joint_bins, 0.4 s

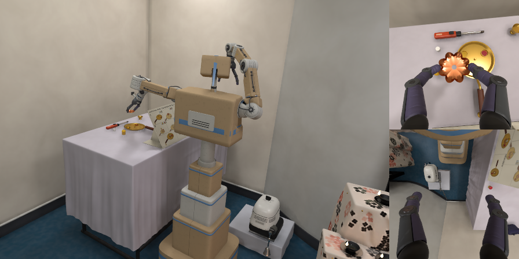R joints 160 -18 -131 49 17 105 157, 282 35 1421, 0 0 -100, 0 100 0, 126, tips 0 -74 146, 0 74 147. L joints 67 131 -77 111 -68 -22 -111, 57 769 1100, 2 59 -81, 100 -4 -1, 54, tips 0 36 146, 0 -35 146. Torso joints 600. Base. Camera -1618 -858 1765, 81 49 -33, 53 -84 6

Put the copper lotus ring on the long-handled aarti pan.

130 129 128 131 128 127 129 255 128 128 128 128 128 128 128 130 128 130 128 128 128 81 128 128 128 128 128 128 128 188 160 129
